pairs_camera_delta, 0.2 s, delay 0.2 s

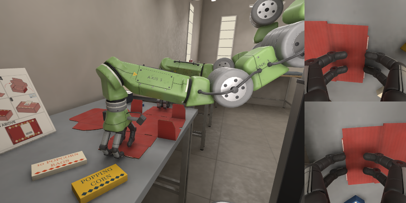R 69 44 1021, -6 99 15, -33 13 -93, 35, tips 18 -27 131, 18 24 131, -18 25 131, -18 -26 131. L -103 160 558, 2 94 35, -34 34 -88, 35, tips 18 27 131, 18 -24 130, -18 -24 131, -18 27 131. Base. Camera 300, 2 -97 -25

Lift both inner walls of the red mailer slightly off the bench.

R: position x=-3 y=-28 z=-18 rotation rx=-6.2 ry=-0.7 rz=+2.0 grip=-13 thumb thumb_x=+1 thumb_y=+3 thumb_z=-1 index index_x=+0 index_y=+0 index_z=+0 middle middle_x=+0 middle_y=+0 middle_z=+0 ring ring_x=+0 ring_y=+2 ring_z=-1 | L: position x=+4 y=-33 z=+0 rotation rx=+6.2 ry=+0.5 rz=-2.0 grip=-12 thumb thumb_x=+0 thumb_y=-3 thumb_z=-2 index index_x=+0 index_y=+0 index_z=+0 middle middle_x=+0 middle_y=+0 middle_z=+0 ring ring_x=+0 ring_y=-1 ring_z=+0 | base forward=+0 left=+0 turn_left=+0.0
